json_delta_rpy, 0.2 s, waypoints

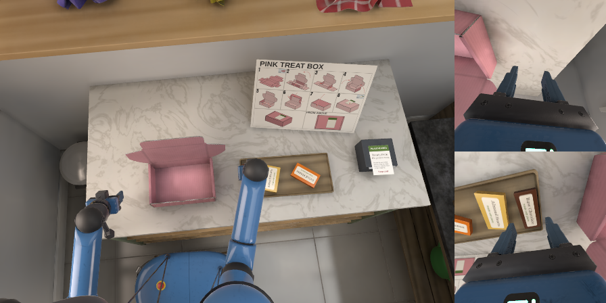R 485 -303 79, 21 1 -98, -2 100 0, 60. L 420 188 115, 47 3 -88, -5 100 0, 50. Base. Camera 178 -208 1292, 31 -1 -95, -5 -100 0

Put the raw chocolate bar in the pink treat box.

{"right": {"position": {"x": -1.9, "y": 0.1, "z": -18.3}}, "left": {"position": {"x": 0.2, "y": -0.1, "z": -0.1}, "rotation": {"roll": 0.0, "pitch": 0.0, "yaw": -0.1}}}
